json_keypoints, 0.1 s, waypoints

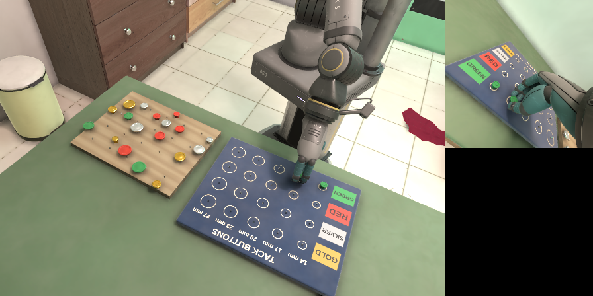R 451 304 30, 3 1 -100, 93 35 3, 11, tips 13 27 105, 20 51 106, 6 51 105. Base. Camera 863 470 553, -48 -45 -75, -74 66 7
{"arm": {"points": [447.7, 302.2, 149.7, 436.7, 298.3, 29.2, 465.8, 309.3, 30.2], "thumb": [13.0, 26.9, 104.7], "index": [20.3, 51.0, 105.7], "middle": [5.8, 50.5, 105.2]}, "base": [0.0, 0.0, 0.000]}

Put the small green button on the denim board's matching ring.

{"arm": {"points": [446.9, 302.9, 150.3, 441.4, 300.8, 30.1, 460.1, 307.7, 30.7], "thumb": [13.6, 30.4, 104.1], "index": [19.6, 47.7, 104.7], "middle": [5.7, 49.6, 105.2]}, "base": [-0.7, 0.4, 0.000]}
